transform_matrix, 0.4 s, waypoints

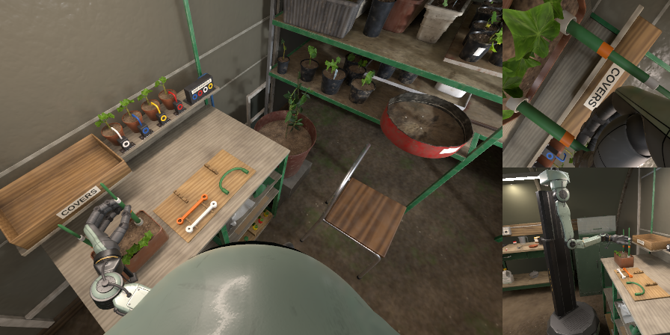R 437 429 222, 97 -21 -10, 20 98 -7, 7, tips 20 42 148, 28 69 150, 5 68 149, -16 67 145. Base. Camera 103 1 929, 58 1 -81, 1 -100 0
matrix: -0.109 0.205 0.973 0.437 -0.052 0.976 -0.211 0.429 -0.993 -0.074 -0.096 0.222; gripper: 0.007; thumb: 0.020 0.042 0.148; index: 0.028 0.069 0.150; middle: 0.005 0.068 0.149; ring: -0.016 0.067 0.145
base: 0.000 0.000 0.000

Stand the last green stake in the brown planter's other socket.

matrix: -0.111 0.204 0.973 0.437 -0.053 0.976 -0.210 0.429 -0.992 -0.075 -0.097 0.197; gripper: 0.001; thumb: 0.020 0.059 0.142; index: 0.027 0.060 0.147; middle: 0.006 0.062 0.146; ring: -0.016 0.066 0.145
